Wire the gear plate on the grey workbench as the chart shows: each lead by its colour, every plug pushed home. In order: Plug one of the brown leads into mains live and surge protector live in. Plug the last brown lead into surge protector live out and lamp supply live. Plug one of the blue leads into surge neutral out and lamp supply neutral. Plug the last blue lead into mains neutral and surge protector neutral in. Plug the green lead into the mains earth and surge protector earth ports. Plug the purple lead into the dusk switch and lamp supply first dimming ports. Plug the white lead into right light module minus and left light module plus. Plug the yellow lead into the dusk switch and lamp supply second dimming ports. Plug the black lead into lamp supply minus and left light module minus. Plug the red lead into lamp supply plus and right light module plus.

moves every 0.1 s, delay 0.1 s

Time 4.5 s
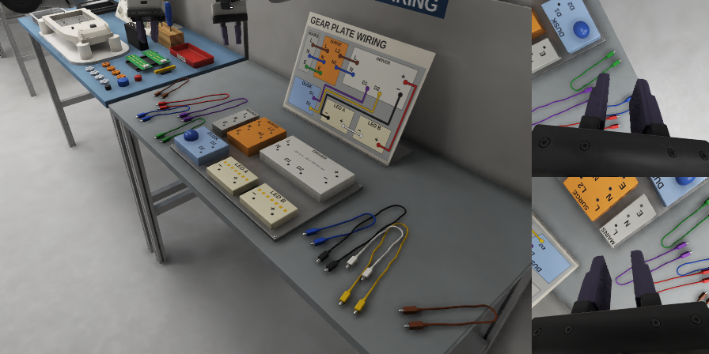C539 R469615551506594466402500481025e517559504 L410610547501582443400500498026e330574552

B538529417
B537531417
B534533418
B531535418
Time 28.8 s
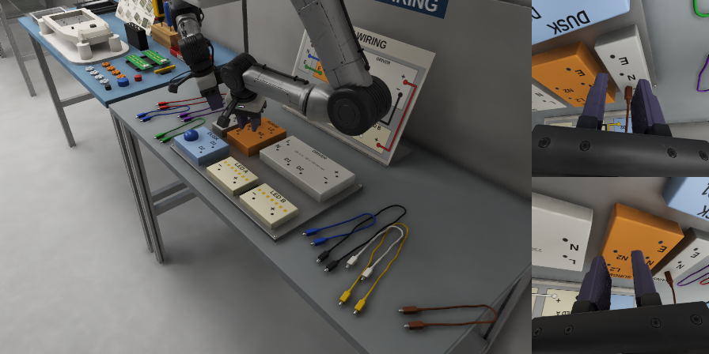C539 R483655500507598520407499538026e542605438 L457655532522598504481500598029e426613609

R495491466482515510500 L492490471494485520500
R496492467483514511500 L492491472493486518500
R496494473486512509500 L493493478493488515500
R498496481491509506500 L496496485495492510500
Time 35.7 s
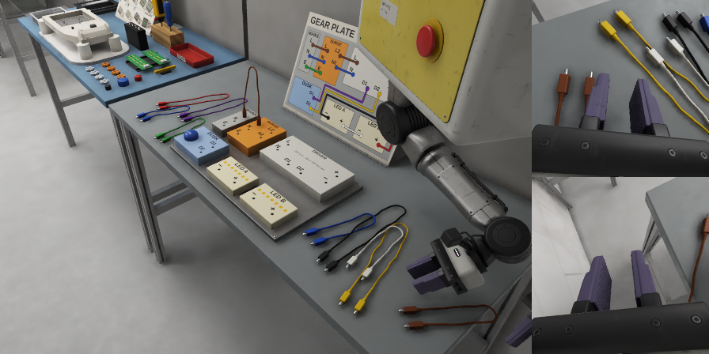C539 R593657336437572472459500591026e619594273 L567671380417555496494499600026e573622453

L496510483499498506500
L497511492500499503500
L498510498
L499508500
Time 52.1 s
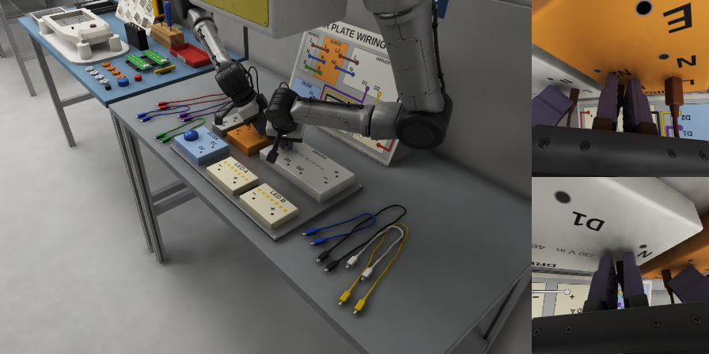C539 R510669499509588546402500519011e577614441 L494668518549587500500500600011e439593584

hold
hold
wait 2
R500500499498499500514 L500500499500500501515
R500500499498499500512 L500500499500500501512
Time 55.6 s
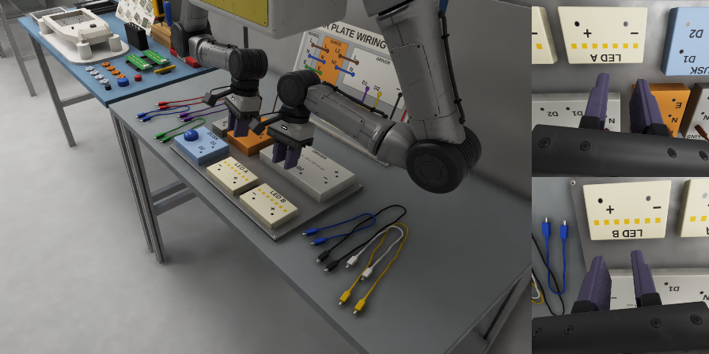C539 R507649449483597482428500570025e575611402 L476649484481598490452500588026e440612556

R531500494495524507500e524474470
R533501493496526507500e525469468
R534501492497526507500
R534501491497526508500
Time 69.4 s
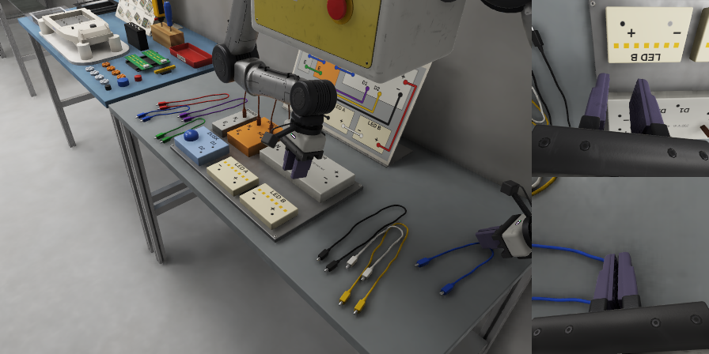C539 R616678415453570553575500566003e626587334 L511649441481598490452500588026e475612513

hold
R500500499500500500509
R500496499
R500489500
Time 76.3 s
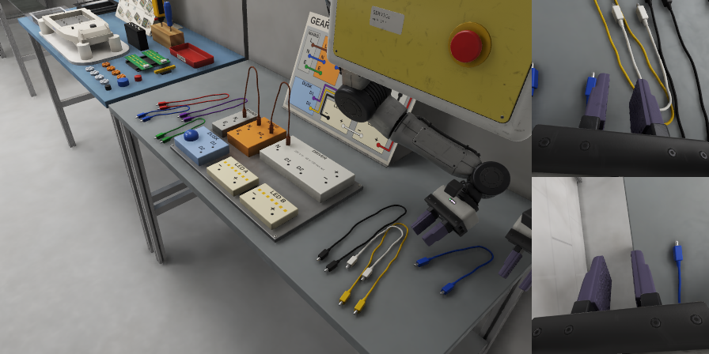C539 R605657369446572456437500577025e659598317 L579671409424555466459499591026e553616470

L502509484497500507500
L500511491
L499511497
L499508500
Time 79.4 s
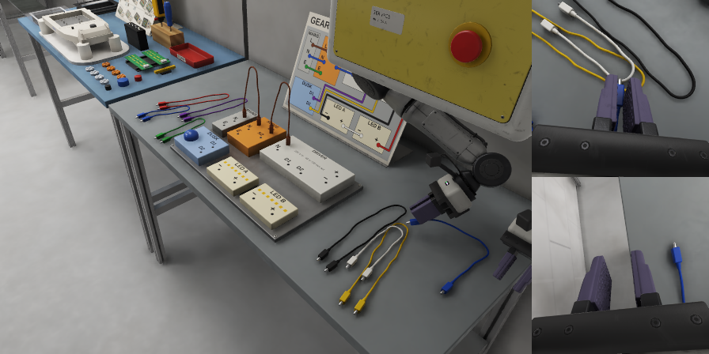C539 R603660371444570455438500578025e657601320 L580670427424565493519532593011e562607483

R488520512497502505500 L506498518492514496500
R491515508497502504500 L505498513494510497500
R494510504 L503499508496506498500
R497505502500501501500 L501500504498503499500
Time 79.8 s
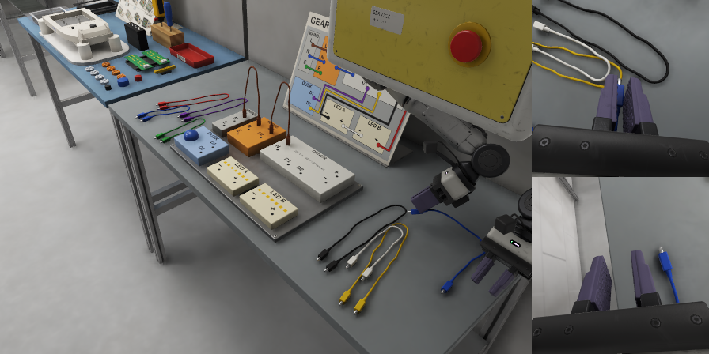C539 R598669375437562453440500580025e651607326 L583669435428569501539540583011e564603488

hold
hold
R497500504498499502500
R492501510496499504500
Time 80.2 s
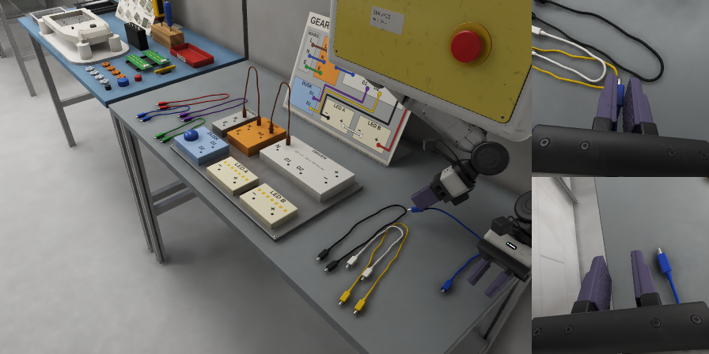C539 R597670376436562454441500581025e651608327 L583669436429570501542541581011e564603489

R486503517495498506500
R483505521494498508500
R484507519494498508500
R488509514495498506500
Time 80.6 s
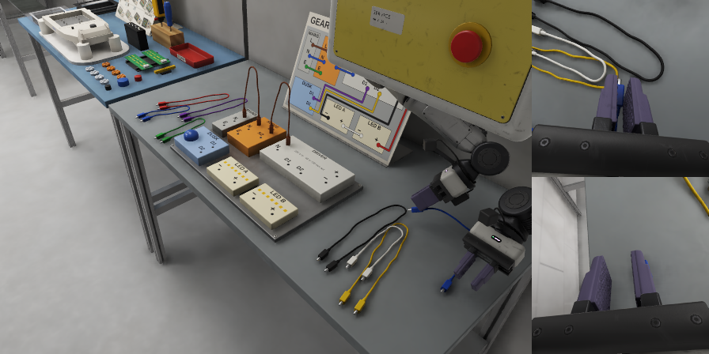C539 R591671382432552448439500579025e646612337 L583669436429570501542541581011e564603489

R493510506
R497510500
R499509498500500500500
R499506499
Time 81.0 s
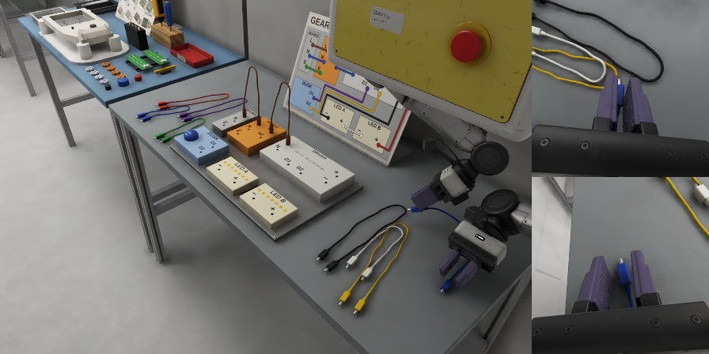C539 R588675386431546444438501578025e642615343 L583669436429570501541541581011e564603489

hold
hold
R500500500500500500474
hold
hold
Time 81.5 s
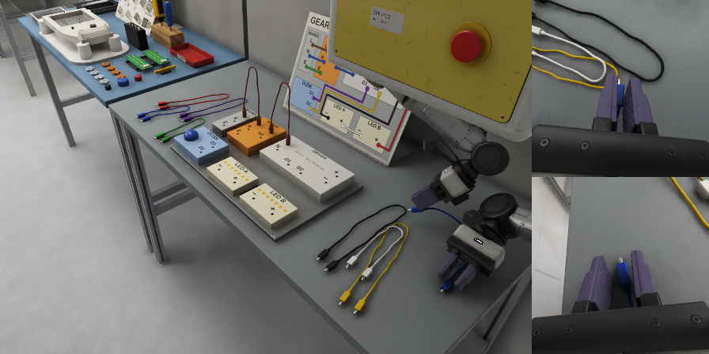C539 R587677386431545444438501578025e641615344 L583669436429570501541541581011e564603489

hold
hold
hold
hold
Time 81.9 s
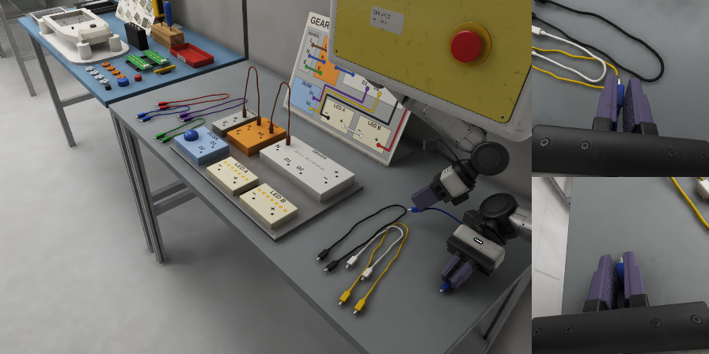C539 R587677386431545444438501578011e641615344 L583669436429570501541541581011e564603489

hold
R500495500501500500500 L497497497500499496500
R500489500502499499500 L492493493500497492500
R497483500505497495500 L485489487500495485500
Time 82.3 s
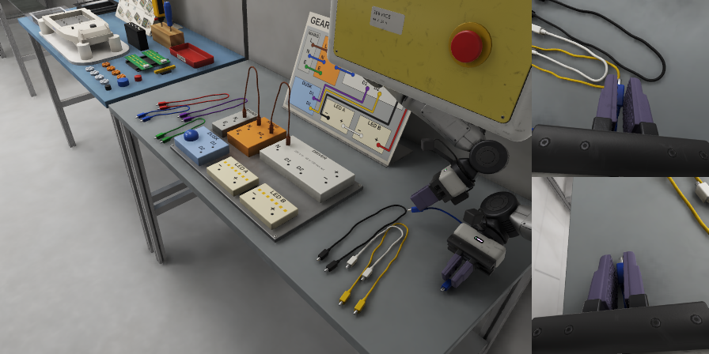C539 R587675386431546445437500578011e641615343 L582668435432573501542539582011e563603489

R493480500509494490500 L481486482501492479500
R489482499513491486500 L477483479501490477500
R487484498516489483500e507496499 L475483478501489476500
R485485500518489483500 L474484479501488475500
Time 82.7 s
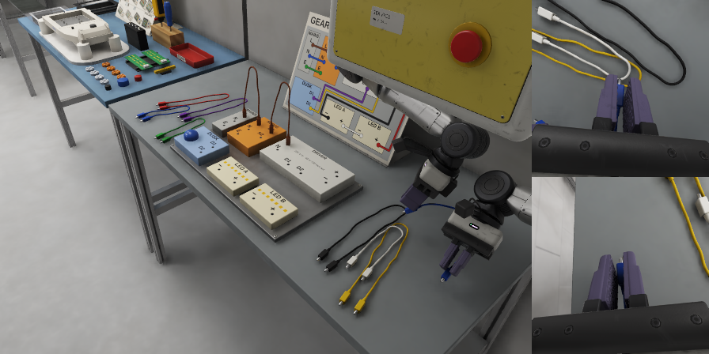C539 R584668385447566447429499571011e644614340 L573661427458591495542524588011e551603496

R484486502519489483500 L472486481501487475500
R481487505520489484500 L469489484501487475500
R478487507520489485500 L467492488501487475500
R477488509521488486500 L466495491500486475500e446499498
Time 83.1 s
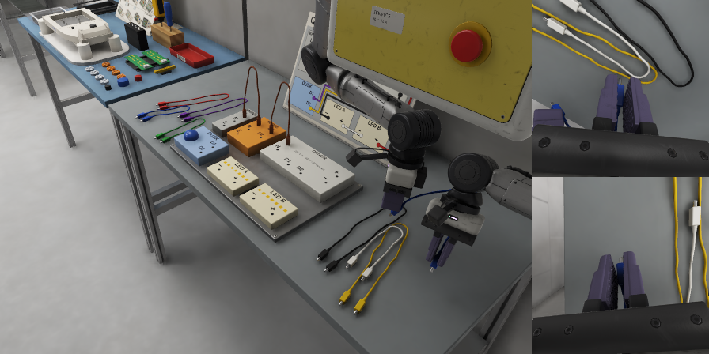C539 R577661387474590464418499557011e644614342 L561655418497600492529508595011e532605497

R476490511522488487500 L464496492500486476500e444495496
R476491512523489487500 L465497494501487477500e444492493
R475492512523489488500 L466497496500488478500e449489493
R476492512524489490500 L471498501500491483500
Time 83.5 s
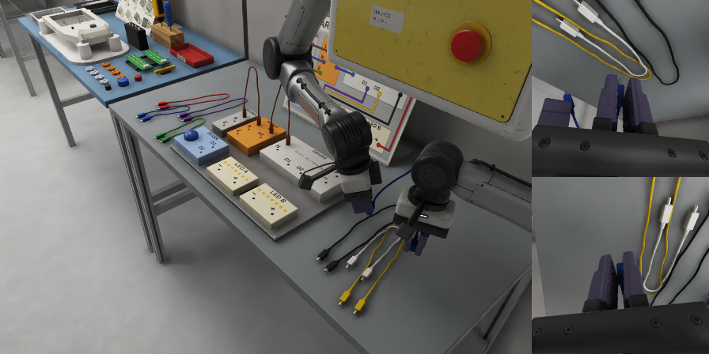C539 R566657391497600495409500542011e637617349 L545653415533594496510501600011e508603495

R478493511524488491500 L478499506500494489500
R481494509524489492500e489502516 L486500510
R483495508522490494500e490502507 L490500511
R487496506517492496500e489503493 L494500509
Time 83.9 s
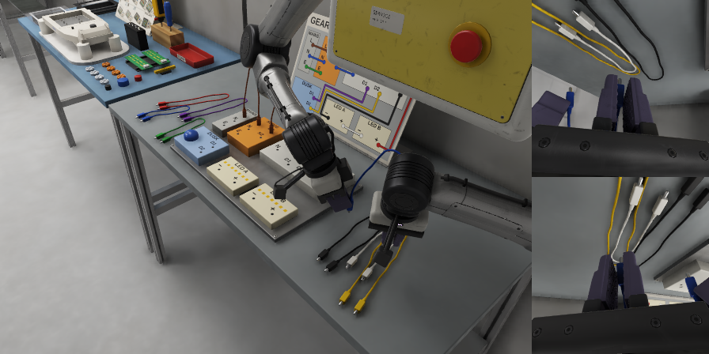C539 R556654396508595532403500525011e631619357 L536653418545589499502500600011e495597495

R492497502511495497500e491503486 L496500505
R497499500e495502490 L498500502
hold
R500500501 L500500501
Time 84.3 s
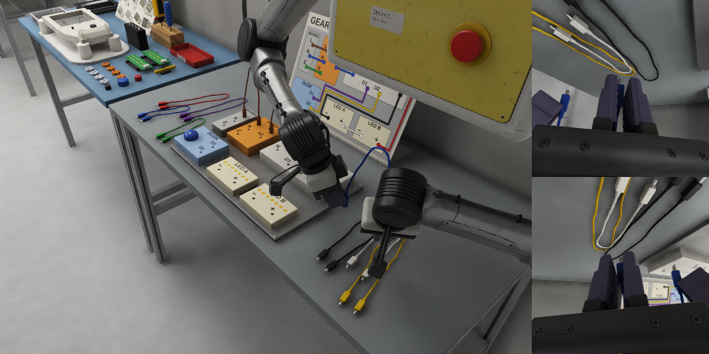C539 R553653397509589545402500519011e627620353 L534653420545589499502500600011e493594498

hold
R500500500501500500500
L500500500500500499500 B501502500
B500507500
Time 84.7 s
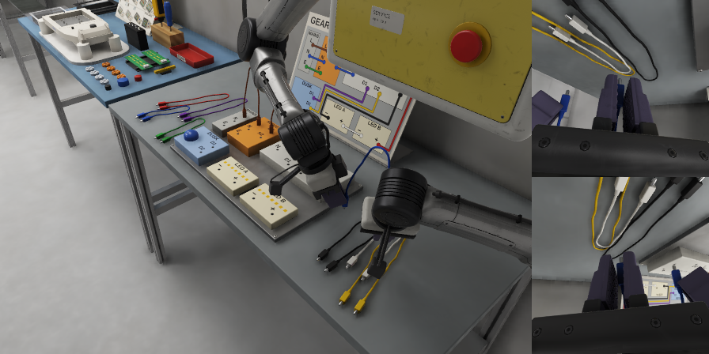C539 R553653397509589545402500519011e627620353 L534653420545589499502500600011e493594498

L500500501 B499514500
B500522500
B500531500
B500538500
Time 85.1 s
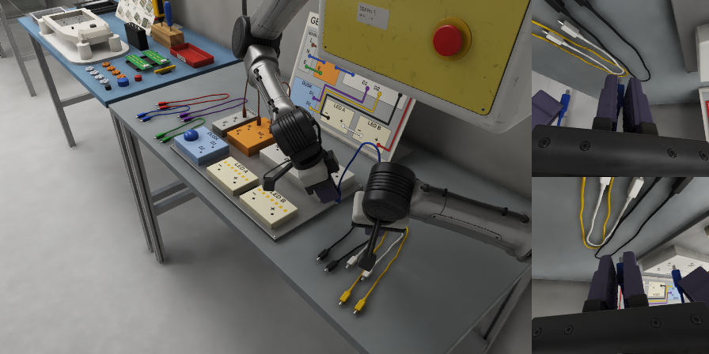C539 R550653401509589545402500519011e623620357 L531653424546589499502500600011e489594502

B500545500
B500551500
B500556501
B500561501
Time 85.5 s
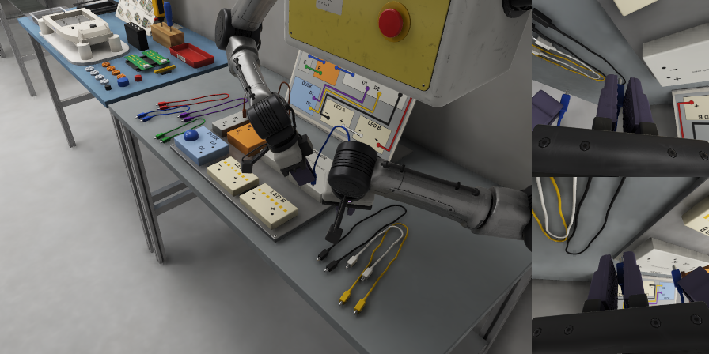C539 R535653419509589545402500519011e611620372 L517653442546589499502500600011e477594517

B500565500
B500567500
B500568500
B499569500
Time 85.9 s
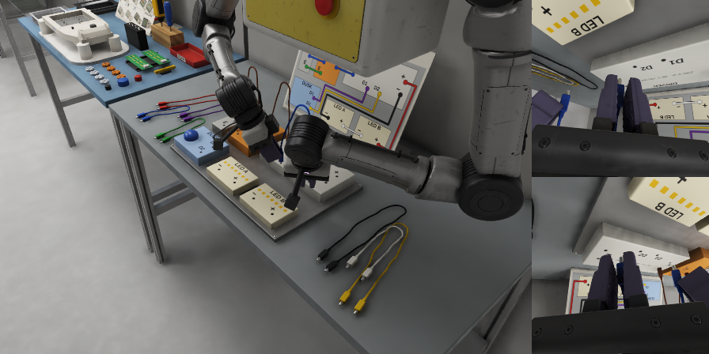C539 R517653442509589545402500519011e593620395 L498653464546589499502500600011e459594539

B499569500
B500568501
B500565501
B500562500
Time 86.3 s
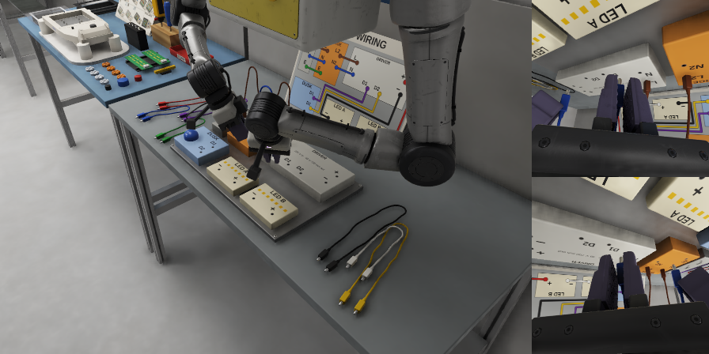C539 R498653465509589545402500519011e574620418 L479653488546589499502500600011e439594563

B500557500
B500552500
B500547500
B500540500
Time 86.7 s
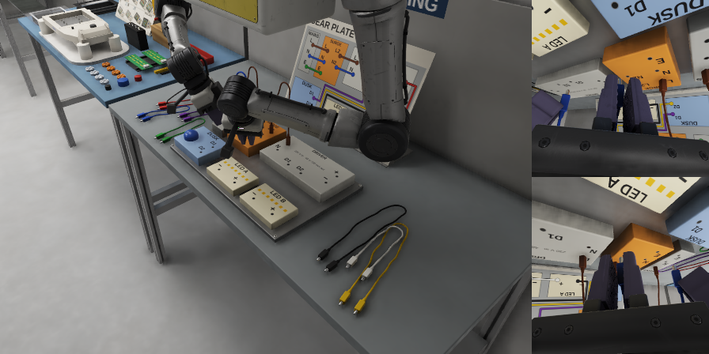C539 R484653482509589545402500519011e558620438 L465653505546589499502500600011e423594583

B500533500
B500525500
B500517500
B500509500
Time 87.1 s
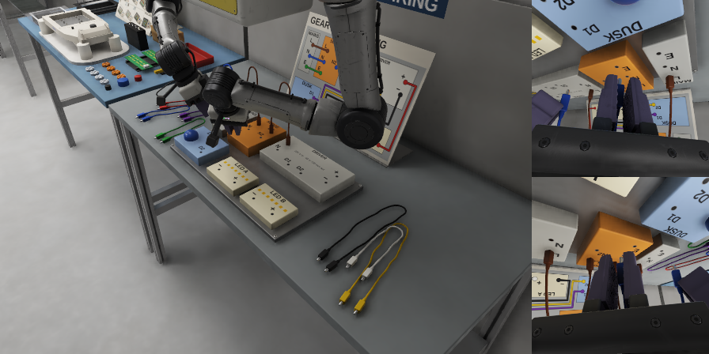C539 R473653495509589545402500519011e548620450 L454653518546589499502500600011e414594595

hold
hold
hold
hold
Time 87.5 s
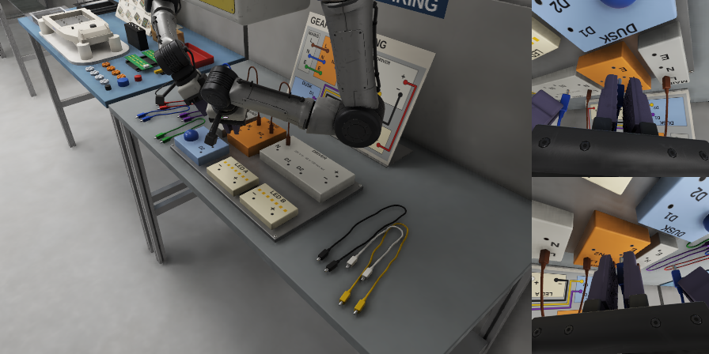C539 R473653496509589545402500519011e547620452 L454653519546589499502500600011e412594596

hold
R506501498e503499489 L507501497
R514503495e508498479 L515502493
R525505490e520494478 L528503487
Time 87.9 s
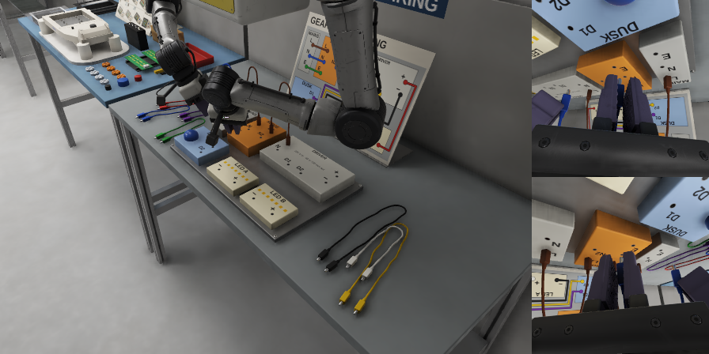C539 R474653495508589545402500519011e547620450 L456653518546589499502500600011e413595596

R534506489e532489481 L537504484500499500500
R541508489e538485483 L544506482
R541510490499500500500e538482484 L544507483
R536511496e532483489 L540508490
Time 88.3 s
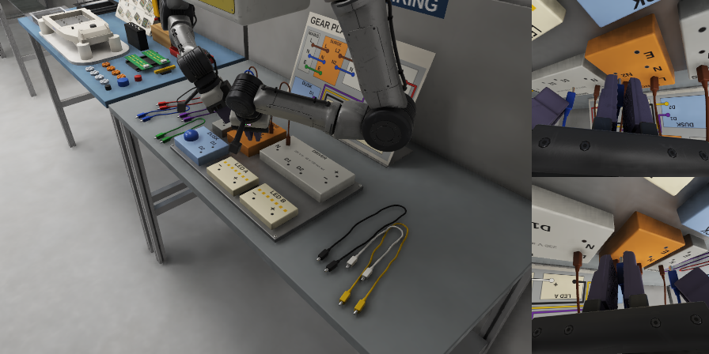C539 R490656491509589545402500519011e560616441 L473655511546589500501500600011e424605589

R529512504 L533511499
R519513508 L523513506
R511513507 L514513507
R505510504 L506511505
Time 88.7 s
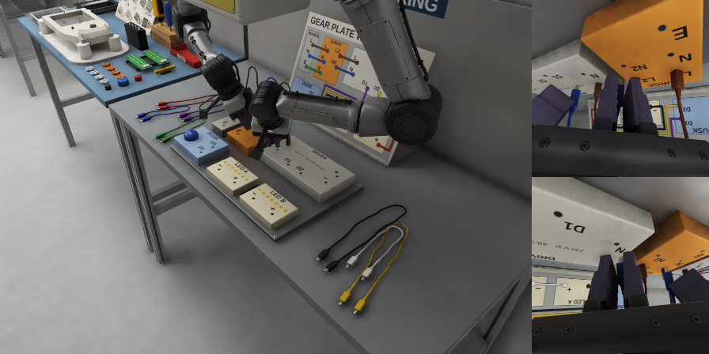C539 R501662492508589545402500519011e571610438 L485661511546589500501500600011e434609586

R501506501 L502507502
hold
hold
R500500500 L500500500
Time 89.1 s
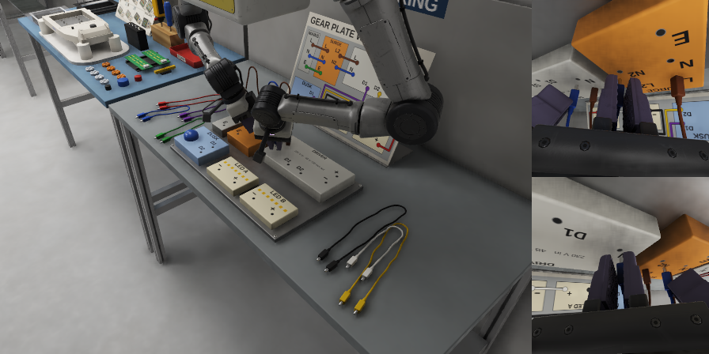C539 R502664493508589545402500519011e571610438 L487663512546589499501500600011e435609587

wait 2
R500502500 L500502500
R501503500499499500500 L500503500
R501504500 L500504500
R500505500 L500505500
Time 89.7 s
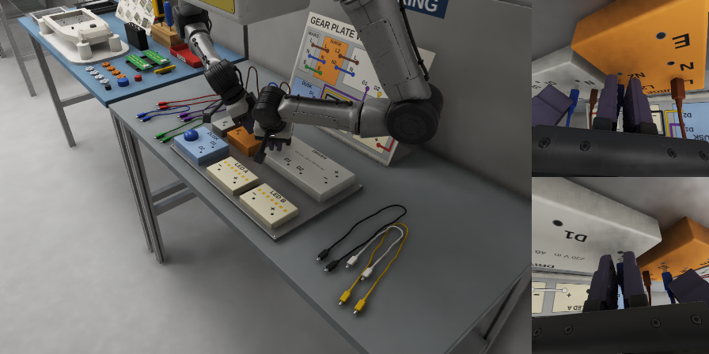C539 R502665493508589544402500518011e571610438 L487664512546589499501500600011e435609587

R499505500 L500506500
R500505500e501500503 L500505500e503501500
R500506500 L500505500500499500500e503501500
R500506500 L500506500
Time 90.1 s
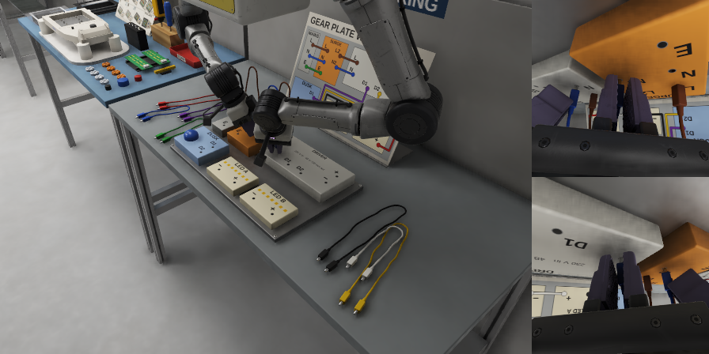C539 R502667493508589544402500518011e571610439 L487666511546589499501500600011e435609586

R500507500 L500507500
R500508500 L500508500
R500508500 L500508501
R500507500 L500507501
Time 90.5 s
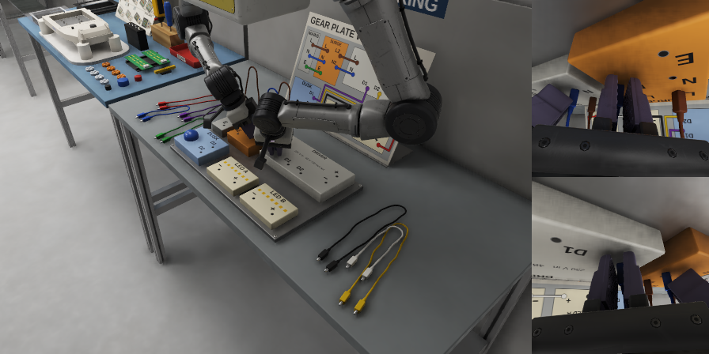C539 R502669493508589545402500518011e571610439 L487668511547588500500500600011e435610586

hold
R500500500499500500500 L500500500500500501500
hold
hold
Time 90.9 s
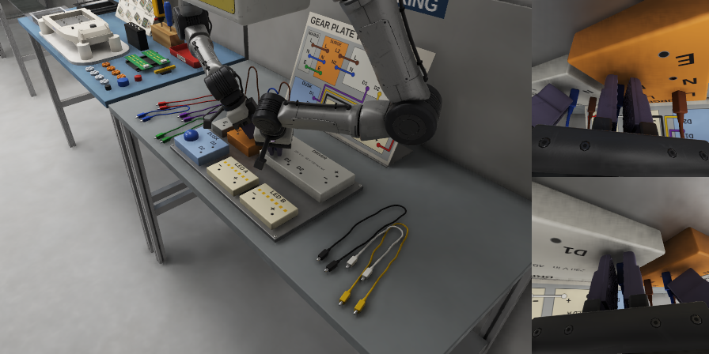C539 R502669493508589545402500518011e570610439 L487668511547588499500500600011e435610586

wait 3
R500500500499500500515 L500500500500500500514
R500500500499500501512 L500500500500500500512
hold
R500500500500500500500
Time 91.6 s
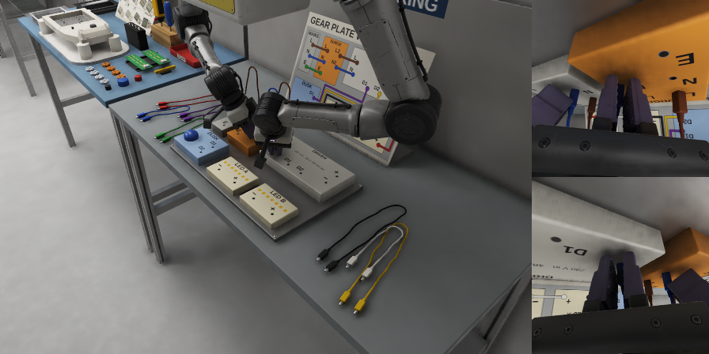C539 R502669493508590544402500518012e571610439 L487668511547588499500500600011e435610586

hold
hold
R500500499 L499499500
R500498496 L496498500
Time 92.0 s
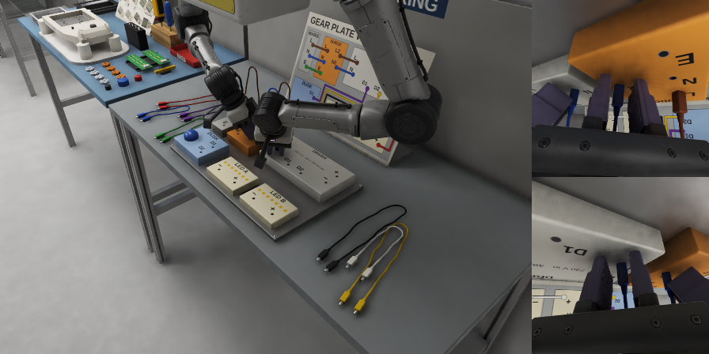C539 R502669493508590544402500518023e571610439 L487668511547588500500500600023e435610586

R499495491 L491495500501500500500
R497491485500500500506 L485491500
R495486481 L479487500500500501506
R492482480497502500500e497499489 L475483500500498503500
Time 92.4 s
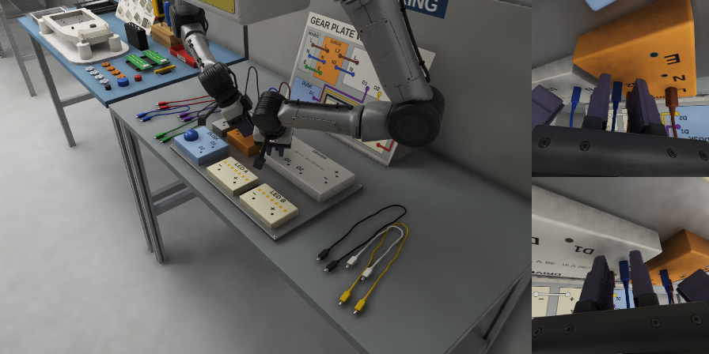C539 R501666488508590544402500518023e571609436 L482665512546589500500500600023e432609586

R488481482493505502500e491503493 L472481502500495507500
R482482489489509503497e482510499 L471482503499491512500
R478484495485513504500e473515505 L471485504499488516500
R475487500482515506500e468516509 L472488505498486519497
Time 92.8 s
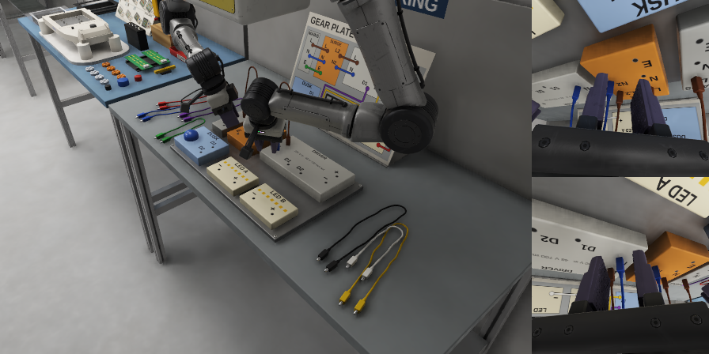C539 R495658481508595531404499528029e567611432 L469657512534594503490500600029e424606587

R475489502481516508507e466516509 L473490506496485521500
R475489503482516509500e467514507 L473491507495485521500
R476490503482516510500 L473491507494485520500
R478491503484515510500 L474492506494485518500
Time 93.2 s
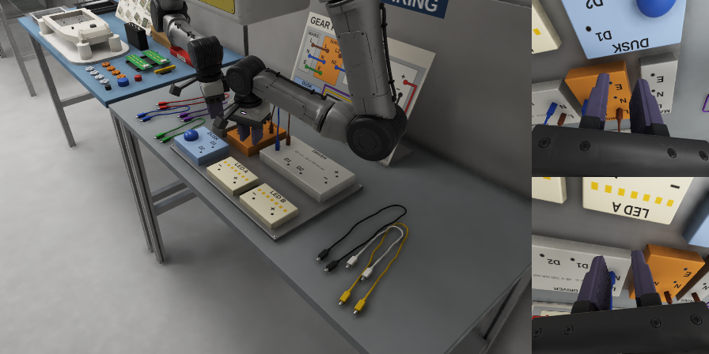C539 R485653482502600505412499548026e553618435 L459653515506600502471500596026e418604586

R482492502487513509500 L478494506494487516500e490488510
R487494501491509507500 L485495504495491511500
R493497501494505505500 L492497503497495506500
R497499500 L496499501
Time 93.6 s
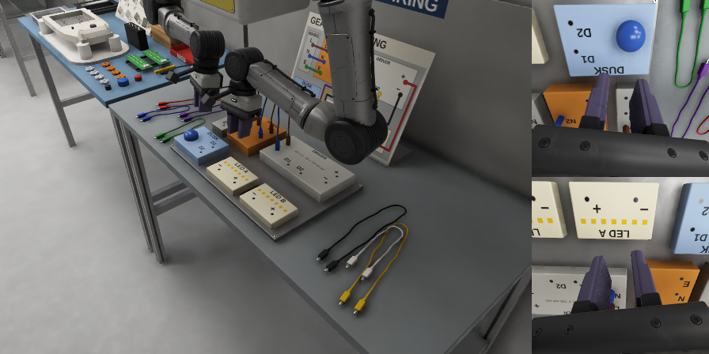C539 R477649483487598485424500565026e542620435 L449649517483598491452500588026e413599590

hold
hold
hold
B500504500
B500512500
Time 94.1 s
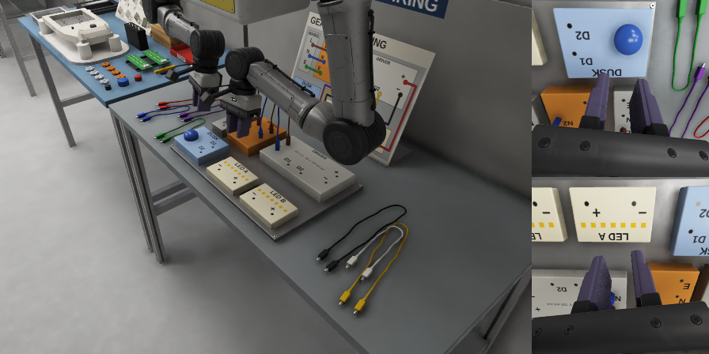C539 R476649482486598484424500565026e541620435 L448649517482598490452500588026e413599591

B500523500
B500533500
B500542500
B500549500
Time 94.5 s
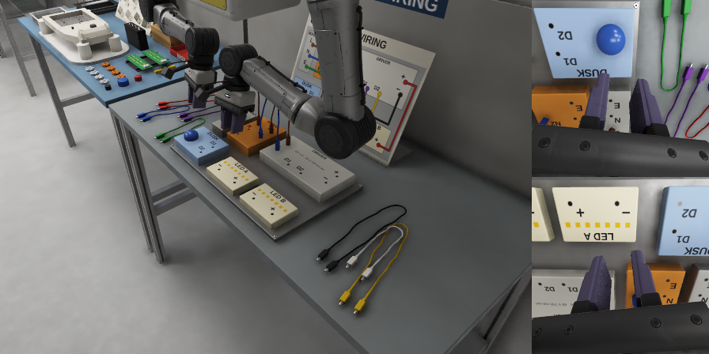C539 R471649489486598484424500565026e536620442 L443649524482598490452500588026e407599598

B500556500
B500561500
B500565500
B500566500
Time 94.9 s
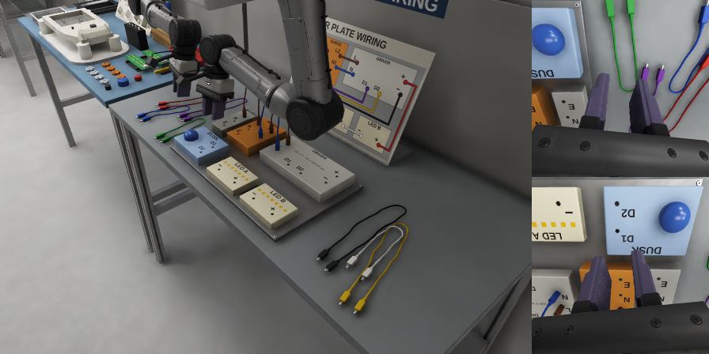C539 R456649508486598484424500565026e520620461 L427649543482598490452500588026e392599616

B500566500
B500565500
B500562500
B500557500
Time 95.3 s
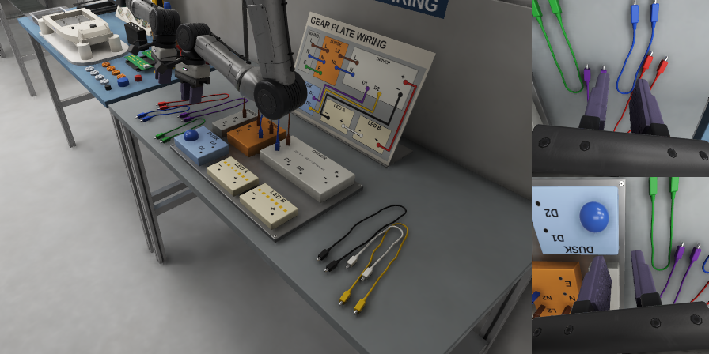C539 R437649531486598484424500565026e502620484 L408649566482598490452500588026e373599639

B500552500
B500545500
B500536500
B500527500
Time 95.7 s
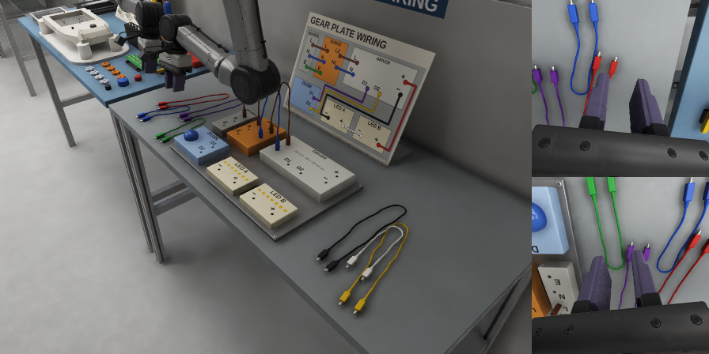C539 R422649550486598484424500565026e487620502 L393649584482598490452500588026e358599657

B500517500
B500507500
hold
hold
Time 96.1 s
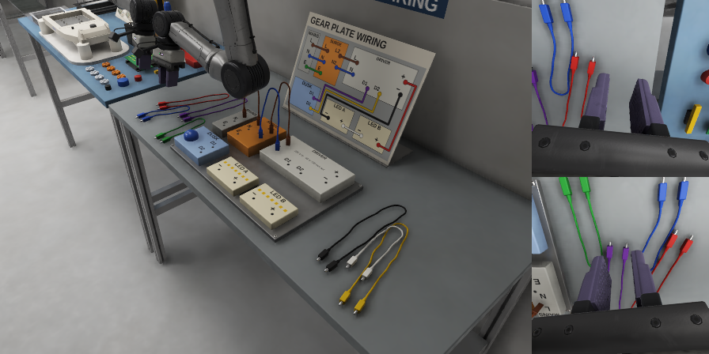C539 R416649556486598484424500565026e482620508 L388649591482598490452500588026e353599664

hold
hold
hold
hold
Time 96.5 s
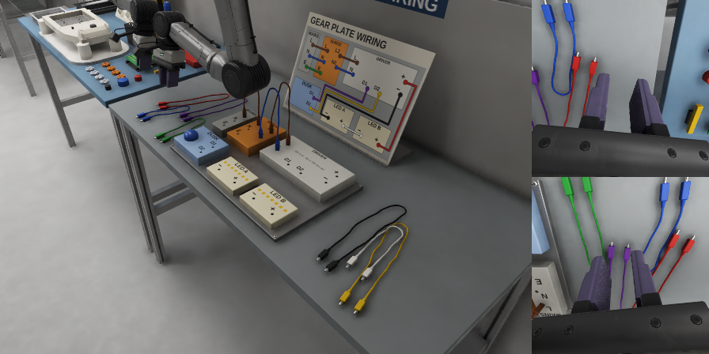C539 R417649556486598484424500565026e482620508 L389649590482598490452500588026e353599664

R499501498498501501500 L498502497498498503500
R497502496496501503500 L496505494496496506500
R496503493494502505500 L493510489493493511500
R495505491492504508500 L491514484490490515500
